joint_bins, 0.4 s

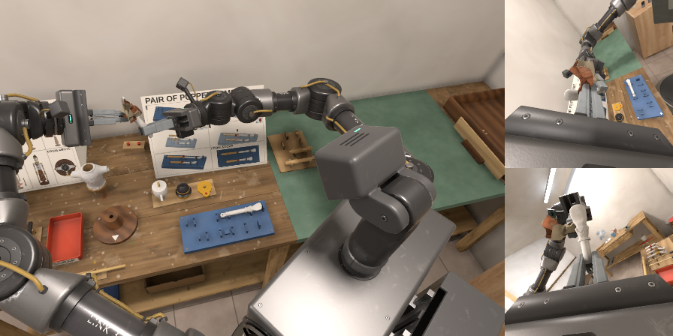R joints 77 32 -78 98 2 17 -62, 595 30 440, 16 97 18, 82 -3 -58, 14. L joints 108 23 -90 56 -55 73 3, 611 68 500, -28 -89 -35, -50 45 -74, 2. Torso joints 739. Base. Camera 49 292 1047, 38 -47 -80, -73 -68 5

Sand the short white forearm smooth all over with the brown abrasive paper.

127 127 128 121 128 134 127 0 128 128 128 128 128 128 128 0 128 128 128 128
